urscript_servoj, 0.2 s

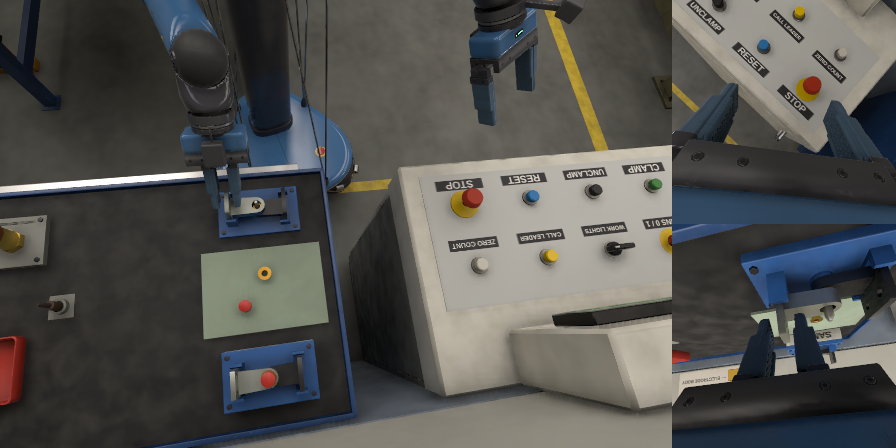R joints -4 -17 124 -14 -69 20, 466 -238 70, 63 -18 -76, 27 96 0, 24. L joints -4 0 132 -15 -95 -163, 511 244 193, 61 22 -76, 34 -94 0, 94. Torso joints 835. Base. Camera 721 -206 676, -23 20 -95, 39 92 10
servoj([-0.0713, -0.2886, 2.1592, -0.2435, -1.1992, 0.3530]) # right
rq_move(190) # right
servoj([-0.0710, 0.0016, 2.3119, -0.2670, -1.6544, -2.8380]) # left
rq_move(0) # left
set_torso([0.835])
set_base([0.000, 0.000, 0.0000])

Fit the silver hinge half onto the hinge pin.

servoj([-0.0693, -0.2908, 2.1631, -0.2396, -1.1987, 0.3405]) # right
rq_move(183) # right
set_base([0.000, 0.000, 0.0002])
